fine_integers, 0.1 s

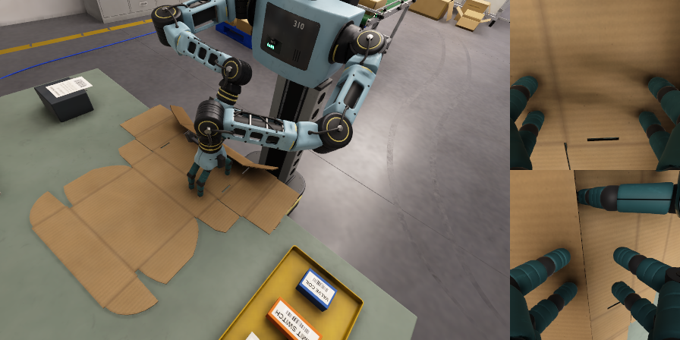R 445 -2 863, 49 1 -87, 87 1 49, 36, tips 18 -29 129, 19 24 129, -19 24 129, -19 -25 129. L 517 81 816, -1 0 -100, -100 -1 1, 97, tips 18 55 131, 19 -59 131, -19 -58 131, -19 52 131. Base. Camera 833 415 1404, -56 -33 -76, -64 76 13
44494,-192,86348,19223,19457,5183,3649,1817,-2884,12863,1857,2385,12944,-1857,2388,12950,-1857,-2547,12920,51741,8147,81579,22297,-22090,-110,9733,1842,5501,13127,1857,-5852,13097,-1857,-5839,13101,-1857,5216,13145,0,0,0

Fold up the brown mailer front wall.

45310,-144,85484,19168,19194,5236,4343,1819,-3043,13094,1857,2985,13044,-1857,2988,13050,-1857,-2947,13020,51760,8109,80589,22300,-22125,35,9548,1842,5641,13051,1857,-5617,13155,-1857,-5639,13101,-1857,5516,13145,11,3,3
